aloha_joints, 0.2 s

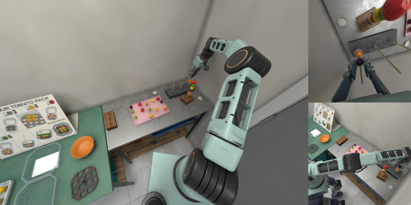R joints 23 59 31 54 -20 60 -30, 741 -74 174, 22 13 -97, -50 87 0, 23. Torso joints 407. Camera -6 145 716, 60 8 -79, 14 -99 0
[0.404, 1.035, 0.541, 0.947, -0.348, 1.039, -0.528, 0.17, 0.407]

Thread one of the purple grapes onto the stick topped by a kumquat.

[0.405, 1.057, 0.533, 0.968, -0.353, 0.993, -0.527, 0.14, 0.407]
